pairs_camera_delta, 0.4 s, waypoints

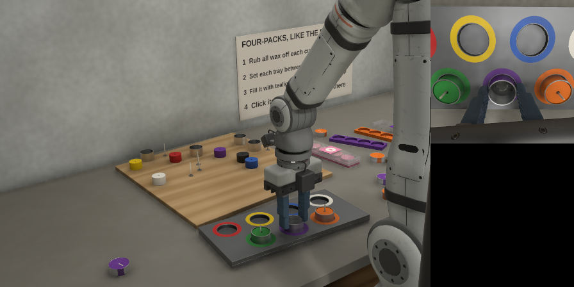R 158 151 983, 6 94 35, 85 -23 48, 39. Base. Camera 529, -6 -94 -35

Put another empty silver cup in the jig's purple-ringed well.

position x=+0 y=+2 z=+1 rotation rx=+0.1 ry=+0.0 rz=+0.0 grip=+9 | base forward=+0 left=+0 turn_left=+0.0
